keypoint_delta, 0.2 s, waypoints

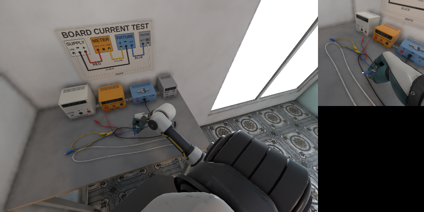R -122 618 368, -37 88 -31, -65 0 76, 0, tips 8 39 123, 17 55 125, 7 45 63, -10 43 56, -22 42 51. Base. Head -40 49. Camera 685, 0 75 66, 100 0 0

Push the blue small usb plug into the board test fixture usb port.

R500500500t505510498i500491496m500500500r500500500l501499501 B500500500
